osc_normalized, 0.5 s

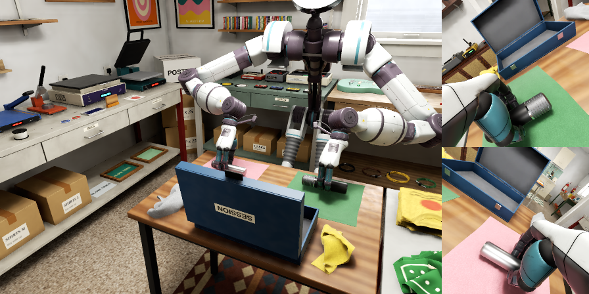R 629 -212 842, 0 0 -100, 100 0 0, 29, tips 21 33 153, 29 83 154, 6 83 154. L 605 191 843, 0 1 -100, -100 1 0, 38, tips 22 -28 153, 30 -85 154, 6 -86 154. Base. Camera 1655 294 1456, -80 -42 -42, -45 89 -2

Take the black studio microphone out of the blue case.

[-0.002, 0.000, -0.043, 0.001, 0.002, -0.013, 0.76, 0.000, 0.000, 0.000, 0.000, 0.000, 0.000, 0.000, 0.000, 0.000, 0.002, 0.001, -0.042, -0.013, 0.014, -0.014, 0.61, 0.000, 0.000, 0.000, 0.000, 0.000, 0.000, 0.000, 0.000, 0.000, 0.000, 0.000, 0.000]
